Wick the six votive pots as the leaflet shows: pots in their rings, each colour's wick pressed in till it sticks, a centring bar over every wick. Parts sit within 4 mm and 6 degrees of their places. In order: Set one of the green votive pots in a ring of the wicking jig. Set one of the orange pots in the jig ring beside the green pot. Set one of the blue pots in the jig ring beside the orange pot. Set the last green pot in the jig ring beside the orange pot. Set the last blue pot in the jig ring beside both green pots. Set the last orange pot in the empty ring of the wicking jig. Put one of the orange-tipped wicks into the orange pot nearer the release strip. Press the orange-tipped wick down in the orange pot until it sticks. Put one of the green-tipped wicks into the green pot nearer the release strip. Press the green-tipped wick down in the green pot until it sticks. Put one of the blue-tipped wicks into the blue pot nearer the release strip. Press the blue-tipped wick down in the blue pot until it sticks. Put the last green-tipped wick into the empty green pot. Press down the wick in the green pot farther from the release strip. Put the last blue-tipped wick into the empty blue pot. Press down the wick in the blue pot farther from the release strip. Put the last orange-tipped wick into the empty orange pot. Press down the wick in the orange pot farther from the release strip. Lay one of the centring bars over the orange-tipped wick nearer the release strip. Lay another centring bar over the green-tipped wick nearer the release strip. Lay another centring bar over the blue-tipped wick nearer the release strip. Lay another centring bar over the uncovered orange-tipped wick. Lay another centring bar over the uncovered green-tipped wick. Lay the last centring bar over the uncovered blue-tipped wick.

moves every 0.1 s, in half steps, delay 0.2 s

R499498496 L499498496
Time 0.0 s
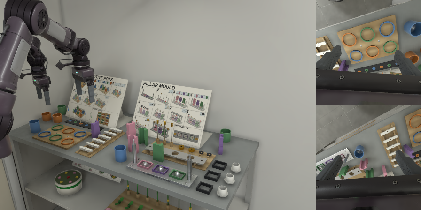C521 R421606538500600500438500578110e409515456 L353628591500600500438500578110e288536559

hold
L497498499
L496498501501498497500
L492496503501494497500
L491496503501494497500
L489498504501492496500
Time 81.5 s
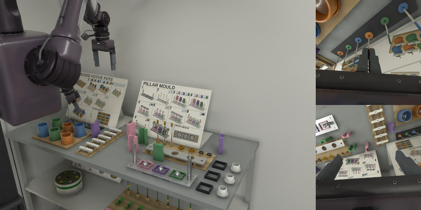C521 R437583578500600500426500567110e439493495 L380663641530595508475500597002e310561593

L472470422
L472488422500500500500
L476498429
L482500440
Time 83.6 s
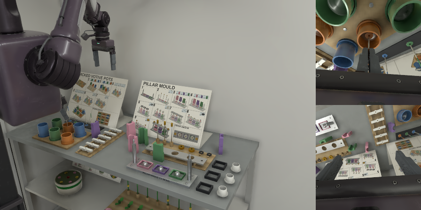C521 R437583578500600500426500567110e439493495 L370664614530595508475500597002e292556581

L500504498
L502502498
L502502498
L499500496
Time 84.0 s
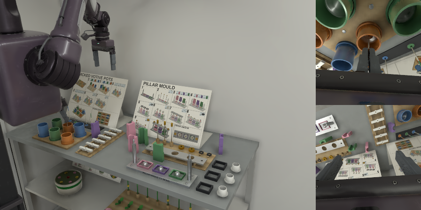C521 R437583578500600500426500567110e439493495 L370666614530595508475500597002e293557582

L499498496
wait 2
L500498498500500500510
L500498498500500500506
hold
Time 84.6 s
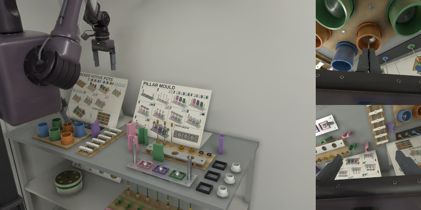C521 R437583578500600500426500567110e439493495 L370667614530595508475500597002e293557582

hold
hold
hold
L501500496500500502500
L504506497499500506500
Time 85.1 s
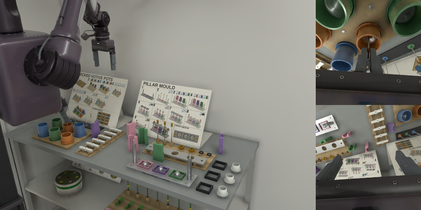C521 R437583578500600500426500567110e439493495 L370667614530595508475500597006e293557582

L506514499498500511500
L508526499496500513500e540514530
L506534499498500511500e539512528
L502536500
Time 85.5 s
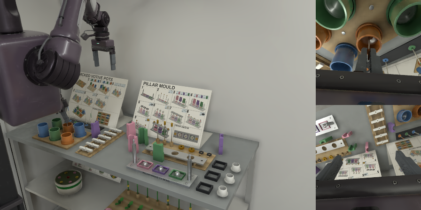C521 R436583578500600500426500567110e439493495 L370669614526596507475500597006e296558585

L498532498
L497524496
L499514496
L501508496
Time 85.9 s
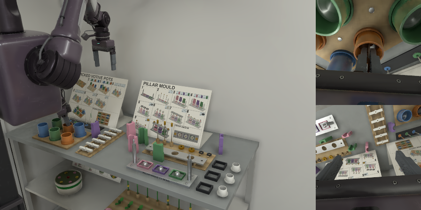C521 R437583578500600500426500567110e439493495 L371677615521598505475500597006e302561589

L500504498
L500504498
L502502498
hold
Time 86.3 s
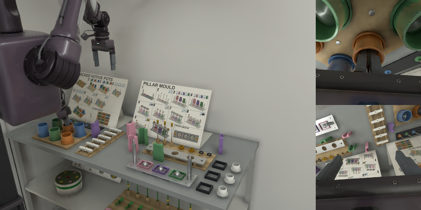C521 R437583578500600500426500567110e439493495 L371679615521598506475500597006e303562589

L499500496
hold
hold
L500500498
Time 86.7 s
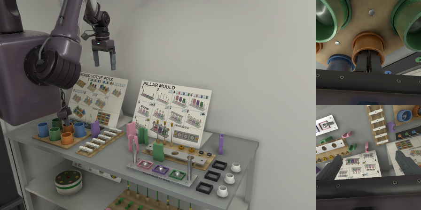C521 R437583578500600500426500567110e439493495 L371680615521598505475500597006e304562589

hold
L499502496
hold
hold
L497504496
hold
hold
L497506496
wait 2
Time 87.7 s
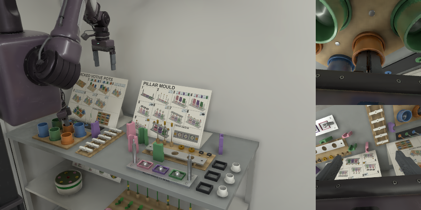C521 R437583578500600500426500567110e439493496 L371680614522597506475500597006e304562589

L497508496
hold
hold
L497510496
hold
hold
L497512496
hold
L495512497
L495514497
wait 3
L497510496
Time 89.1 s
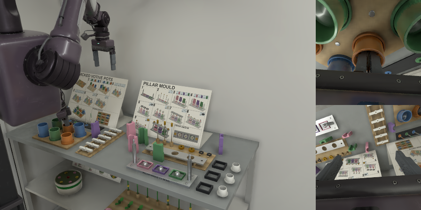C521 R437583577500600500426500567110e439493496 L371680614522597506475500597006e304562589

L497508496
L498504498
L500492498
L500472498
L502448498
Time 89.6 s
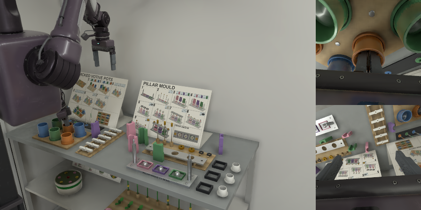C521 R437583578500600500426500567110e439493496 L371680615521598505475500597006e304562589

L501434496
L501432496
L500438498
L500452498
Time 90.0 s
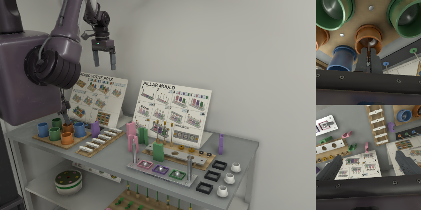C521 R437583578500600500426500567110e439493495 L371669615521598506475500597006e299559587

L502466498
L500478498
hold
L502496498
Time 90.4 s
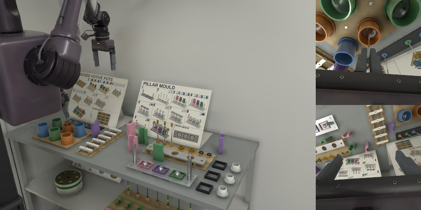C521 R437583578500600500426500567110e439493496 L371660615521598506475500597006e296556584

L501498496
hold
L501492504500500500520
L499480520
L500480545501500496500
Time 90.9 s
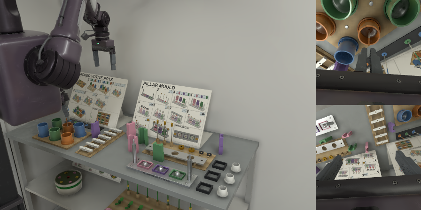C521 R437583578500600500426500567110e439493495 L371659615521598506475500597006e295556584

L498490571503500493500
L499496587503500493500
L500498593503500493500
L499498587501500494500e537502526
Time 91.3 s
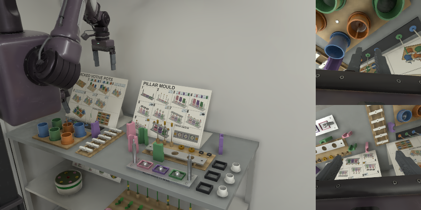C521 R437583578500600500426500567110e439493495 L370656625524597506475500597026e296556585

L498498573501500494500
L499500553503500495500
L499514527
L500516510
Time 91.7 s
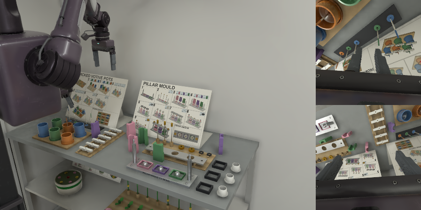C521 R437583578500600500426500567110e439493495 L370656644529596507475501597026e303557590

hold
hold
hold
L499498496
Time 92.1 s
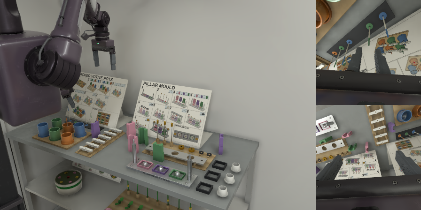C521 R437583578500600500426500567110e439493495 L370659649529595507475500597026e306558591

hold
L497498496
hold
L499498496500500498500
hold
L499498496
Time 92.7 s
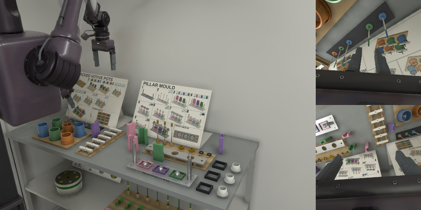C521 R437583578500600500426500567110e439493495 L370659649529595508475500597026e306558591

L499500496
L499512496
L499524496
L501532496
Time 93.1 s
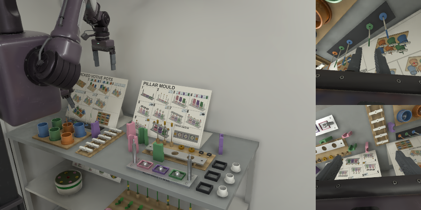C521 R437583578500600500426500567110e439493495 L370659648530595507475500597026e306558591

L502532498
L500524498
L499516496
hold
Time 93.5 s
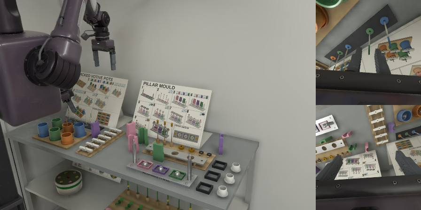C521 R437583578500600500426500567110e439493495 L370666648530595507475500597026e308560592

hold
hold
hold
L502498498
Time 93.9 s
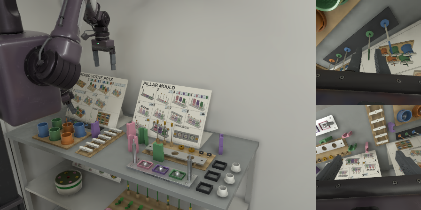C521 R437583578500600500426500567110e439493495 L370668648530595507475500597026e309561593

hold
L502496498
hold
hold
hold
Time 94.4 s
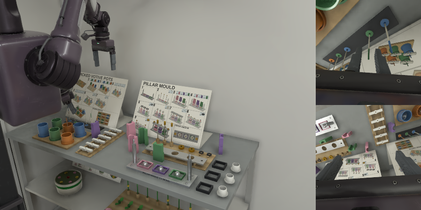C521 R437583578500600500426500567110e439493495 L370668649530595508475500597026e309561593

L499498496500500500474
hold
hold
hold
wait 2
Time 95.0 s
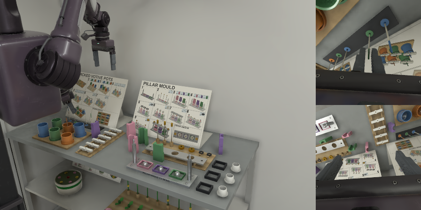C521 R437583578500600500426500567110e439493495 L370668648530595507475500597005e309561593

hold
hold
L500488498
L499468496
L497446492
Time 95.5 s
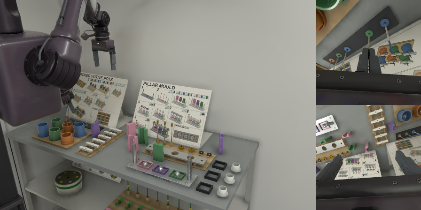C521 R437583578500600500426500567110e439493495 L370668648530595507475501597002e309561593

L489430484
L476430468
L459442450
L449460440
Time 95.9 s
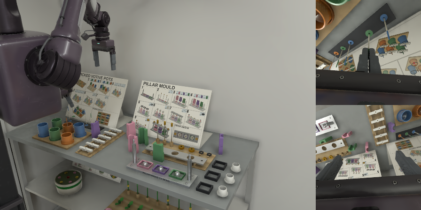C521 R437583578500600500426500567110e439493495 L368656646530595508475500597002e304558590

L446480436500500500500
L451496439
L461502448
L469502459
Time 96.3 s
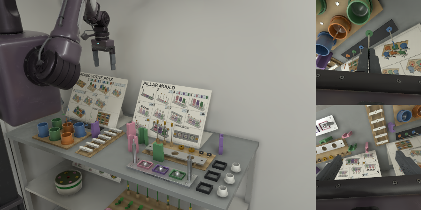C521 R436583578500600500426500567110e439493495 L357649634530595508474500597002e290554579

L476500470
L484500480
hold
hold
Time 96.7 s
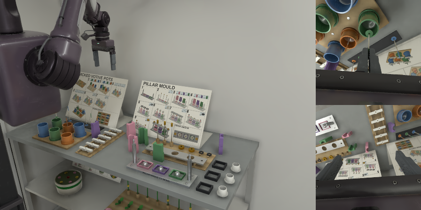C521 R437583578500600500426500567110e439493495 L351650626530595508475500597002e283552571

hold
hold
L502502498
L500508498
L499520496
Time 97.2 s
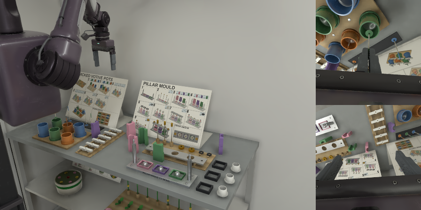C521 R437583578500600500426500567110e439493495 L351650626530595508475500597002e283552571

L499532496
L500542498
L500544498
L501536496
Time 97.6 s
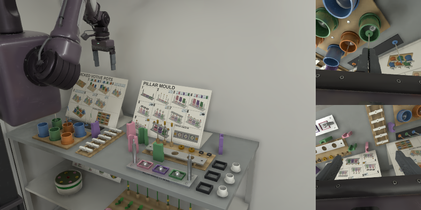C521 R437583578500600500426500567110e439493495 L350655626530595508475500597002e284552572

L501522496
L499512496
L499506496
L500502498
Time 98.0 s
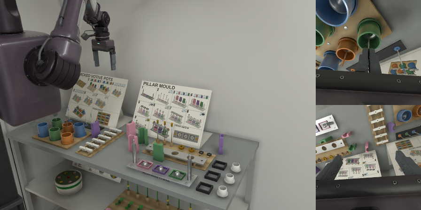C521 R437583578500600500426500567110e439493495 L351663626530595508475500597002e286554575

L500502498
hold
hold
hold
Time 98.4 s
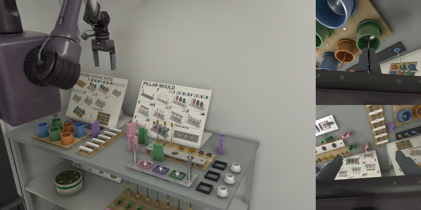C521 R437583578500600500426500567110e439493495 L350664626530595508475500597002e287554576

L501496496500500500510
L501496496500500500506
L500498498
hold
hold
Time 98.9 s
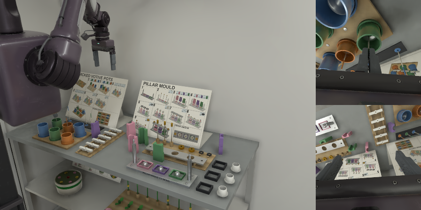C521 R437583578500600500426500567110e439493495 L351664625530595508475500597002e287554576

hold
L502500498501500504500
L504506497499500508500
L506518499498500511500
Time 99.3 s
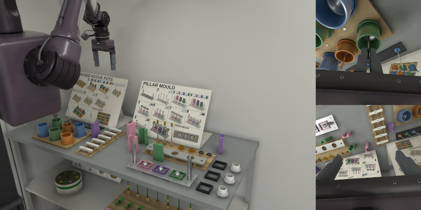C521 R437583578500600500426500567110e439493495 L350664626530595508475500597006e287554576

L506534499496500513500
L506544499497500509500
L502546498
L497538496500500502500e524508522
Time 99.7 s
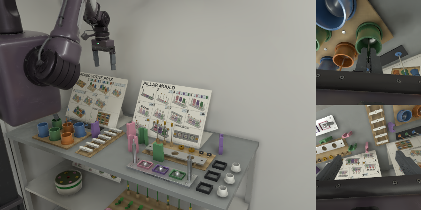C521 R437583578500600500426500567110e439493495 L351669626523597506475500597006e291556581

L499526496
L502514500
L499510496
L502504498
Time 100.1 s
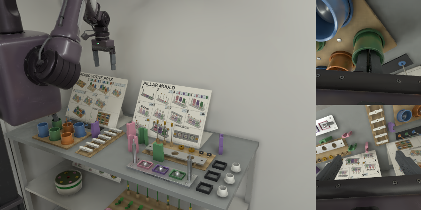C521 R436583578500600500426500567110e439493495 L352678626521598505475500597006e296558585

L502504498
L502504498
hold
L499500496
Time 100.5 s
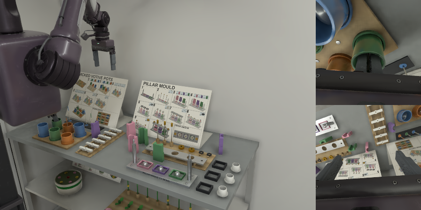C521 R437583578500600500426500567110e439493495 L352680626521598505475500597006e297559585

hold
L499500496
hold
hold
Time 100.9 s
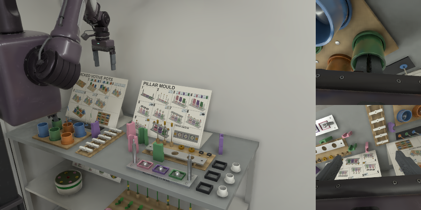C521 R437583578500600500426500567110e439493495 L352680626521598505475500597006e297559586

L497502496
hold
hold
L497504496
hold
hold
L497506496
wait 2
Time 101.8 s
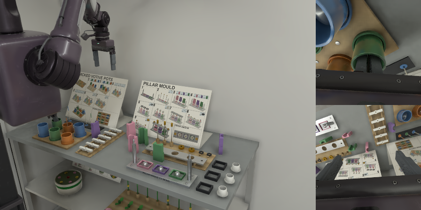C521 R437583578500600500426500567110e439493496 L352680626521598505475500597006e298559586

L497508496
hold
hold
L497510496
hold
L497510494
L497512494
hold
hold
L497514494
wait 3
L497510494
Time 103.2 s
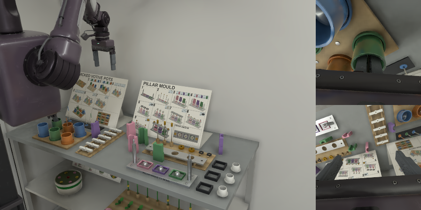C521 R437583577500600500426500567110e439493496 L352680626521597506475500597006e298559586

L497508496
L497506496
L499492496
L499470496
L502442498
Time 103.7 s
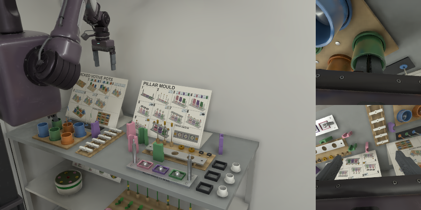C521 R437583578500600500426500567110e439493496 L352680626521598505475500597006e297559586

L502424498
L501424496
L502432498
L500446498
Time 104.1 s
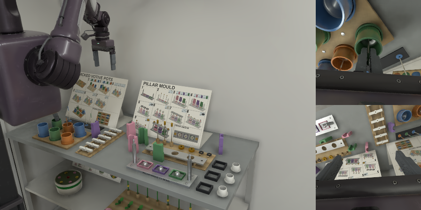C521 R437583578500600500426500567110e439493495 L352668626521598506475500597006e292556581

L500460498
L502476498
L500490498
hold
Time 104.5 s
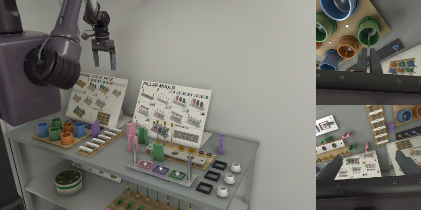C521 R437583578500600500426500567110e439493495 L352657626521598505475500597006e288554577

L499498496
hold
L506492499500500500520
L519482503502500498500
L538480508
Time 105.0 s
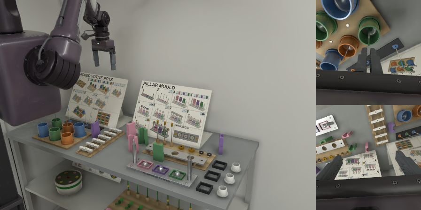C521 R437583578500600500426500567110e439493495 L352656626521598505475500597006e288554577

L563488513501500496500
L583494520501500494500
L591498523501500494500
L591498523503500493500
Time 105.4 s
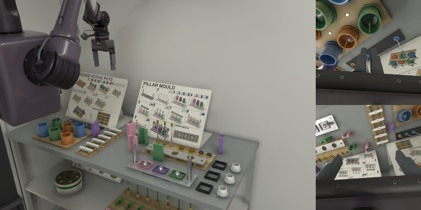C521 R436583578500600500426500567110e439493495 L360653628523597506475500597015e292555581

L585496520503500493500e557504539
L572498516
L561498514503500495500
L544506507
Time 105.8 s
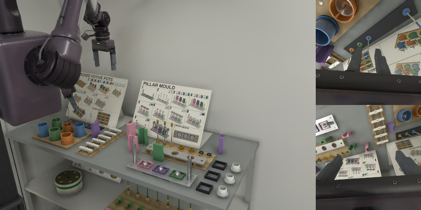C521 R437583578500600500426500567110e439493495 L379654634528596507475500597026e304557590

L525512504
L511514502
hold
hold
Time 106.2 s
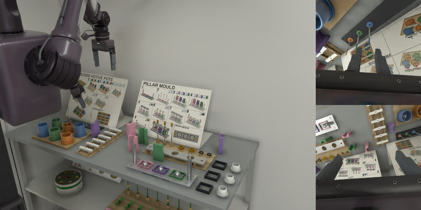C521 R437583578500600500426500567110e439493495 L390655637529595508475500597026e311558594

hold
hold
L499512496
L499526496
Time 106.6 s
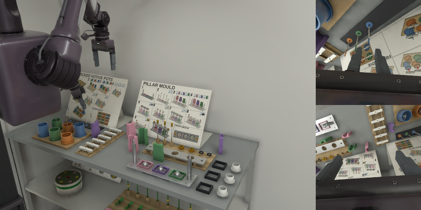C521 R436583578500600500426500567110e439493495 L390656637530595508475500597026e312558594

L500532498
L500532498
L499526496
L499518494500500498500
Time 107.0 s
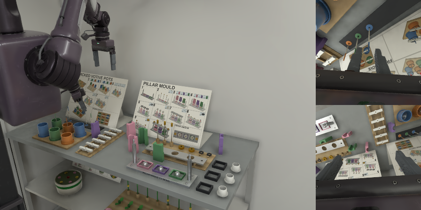C521 R437583578500600500426500567110e439493495 L390661637529595508475500597026e313560595

hold
L500500498
hold
hold
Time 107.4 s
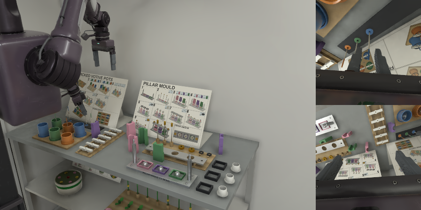C521 R437583578500600500426500567110e439493495 L390666637530595508475500597026e314562595

L499498496500500500474
hold
hold
hold
hold
